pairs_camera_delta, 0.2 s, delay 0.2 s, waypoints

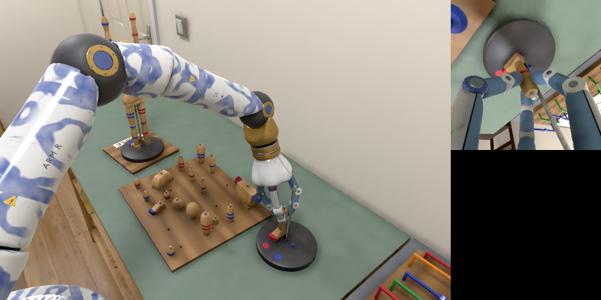R 130 144 735, 27 90 34, 73 4 -69, 14, tips 0 -13 144, 13 9 145, -13 10 145. Base. Camera 624, -1 -83 -56

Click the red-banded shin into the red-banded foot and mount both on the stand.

position x=+0 y=+5 z=+3 grip=-14 thumb thumb_x=+0 thumb_y=+21 thumb_z=-13 index index_x=-27 index_y=-17 index_z=-20 middle middle_x=+27 middle_y=-16 middle_z=-19 | base forward=+0 left=+0 turn_left=+0.0
